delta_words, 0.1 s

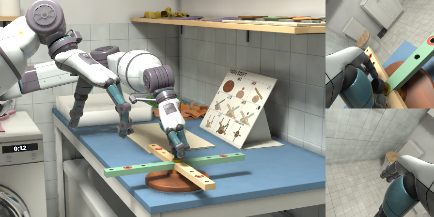R -142 256 1165, 0 100 0, 87 0 -50, 119, tips 21 -14 152, 30 130 154, 6 130 155. L 45 453 1615, 24 97 7, -24 -1 97, 26, tips 24 -26 133, 25 -90 135, 9 -55 93. Camera 547, 0 19 98, 100 1 0

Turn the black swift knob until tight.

R right 0t500500500 L left 1 up 1 away 2 ccw 16 open 1t500500501i499499500m500500500
